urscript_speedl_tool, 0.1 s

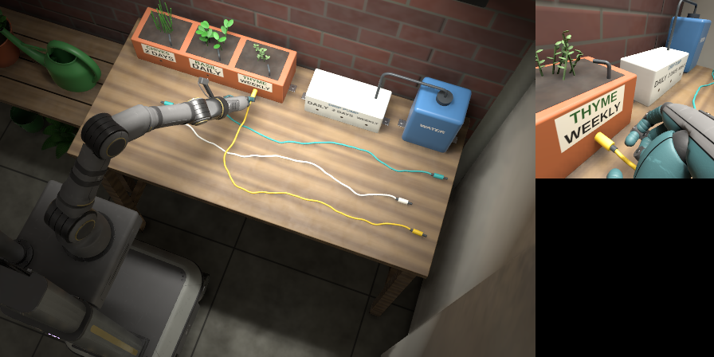R -104 1647 933, -1 78 62, 100 3 -3, 18, tips 14 18 91, 14 60 92, 6 37 63. Base. Camera 2570, -1 93 38, 100 1 0

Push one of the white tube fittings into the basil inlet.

speedl(in_tool([-0.005, -0.150, 0.012, 0.47, 0.06, -0.53]), a=5)
rq_move(199)
set_thumb([0.000, 0.000, 0.000])
set_index([0.000, 0.000, 0.000])
set_middle([0.000, 0.000, 0.000])
set_base([0.000, 0.000, 0.00])
